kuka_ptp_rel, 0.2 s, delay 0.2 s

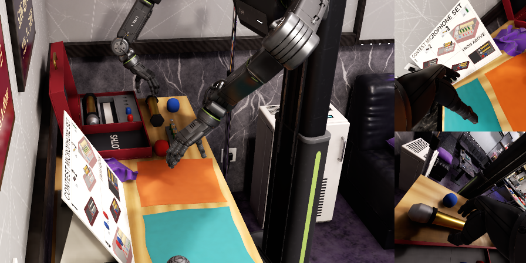R joints 67 58 -126 67 -52 67 23, 317 -428 87, 0 0 -100, -84 55 0, 49, tips 12 8 104, 18 70 105, 4 70 105, -11 71 102, -23 73 92. L joints 89 52 -141 122 8 -55 114, 415 225 177, 0 0 -100, -100 0 0, 81, tips 13 10 103, 18 -89 104, 3 -90 105, -11 -90 102, -24 -88 86. Torso joints 926. Base. Camera 883 1353 911, -35 -81 -47, -92 39 3

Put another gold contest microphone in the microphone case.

R: PTP_REL {A1 0.03, A2 -1.46, A3 -1.08, A4 0.84, A5 -4.07, A6 -0.14, A7 -2.66}
R: GRIP(49.8)
